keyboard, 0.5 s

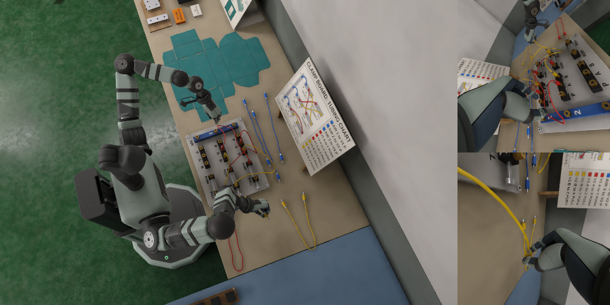R 97 1526 264, 35 80 -49, 81 0 58, 2, tips 12 30 105, 13 52 106, 5 37 55, -9 35 49. L -127 1420 674, -1 100 -1, -72 0 69, 13, tips 12 -22 104, 13 -57 106, 6 -37 62, -8 -34 55. Base. Camera 2408, -4 94 34, 100 4 0

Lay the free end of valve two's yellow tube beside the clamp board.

R> a10 r65 w49 i27 q3 j20 x2 thumb 1 6 -2 index 0 -4 -1 middle 0 1 -2 ring 0 1 -1 L> s1
